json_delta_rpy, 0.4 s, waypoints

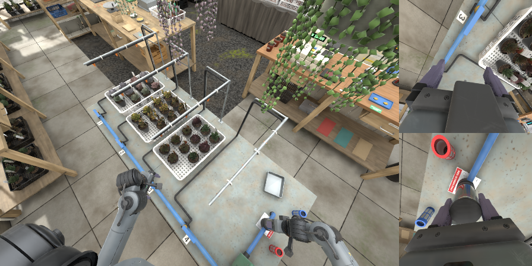R 322 -358 127, 0 0 -100, -25 97 0, 59. L 234 289 249, 9 -8 -99, 99 5 9, 94. Base. Camera 220 26 1003, 45 19 -87, 40 -92 0

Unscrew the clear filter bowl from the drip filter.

{"right": {"position": {"x": 0.6, "y": 1.3, "z": 1.1}, "rotation": {"roll": 0.0, "pitch": 0.0, "yaw": 48.9}, "grip": 0.52}, "left": {"position": {"x": 0.1, "y": 0.3, "z": 0.2}}}
